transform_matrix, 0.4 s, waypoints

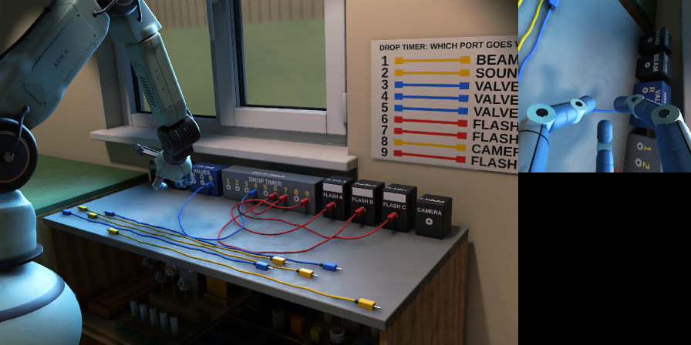R 505 182 104, 41 65 -64, 90 -19 39, 25, tips 0 -21 147, 17 10 147, -17 10 147. Base. Camera -403 -844 484, 76 60 -27, 61 -79 -6
matrix: -0.131 0.901 0.414 0.505 0.737 -0.191 0.649 0.182 0.664 0.390 -0.639 0.104; gripper: 0.025; thumb: 0.000 -0.021 0.147; index: 0.017 0.010 0.147; middle: -0.017 0.010 0.147
base: 0.000 0.000 0.000

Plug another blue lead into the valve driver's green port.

matrix: -0.467 0.884 0.042 0.436 0.586 0.273 0.763 0.283 0.663 0.381 -0.645 0.075; gripper: 0.024; thumb: 0.000 -0.020 0.146; index: 0.017 0.010 0.146; middle: -0.018 0.010 0.147
